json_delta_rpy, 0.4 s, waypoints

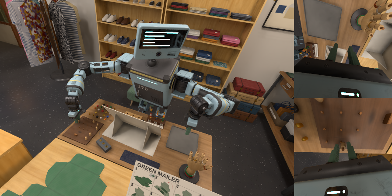R 510 -411 815, -1 0 -100, 94 34 -1, 25. L 383 393 1057, 1 -1 -100, 99 11 1, 32. Base. Camera 1024 363 1703, -74 -30 -60, -44 89 10

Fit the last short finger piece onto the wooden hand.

{"right": {"position": {"x": 0.0, "y": -0.1, "z": 5.5}, "rotation": {"roll": 0.0, "pitch": 0.0, "yaw": -0.3}, "grip": 0.00}, "base": {"forward": 0.1, "left": 0.2, "turn_left": 0.0}}
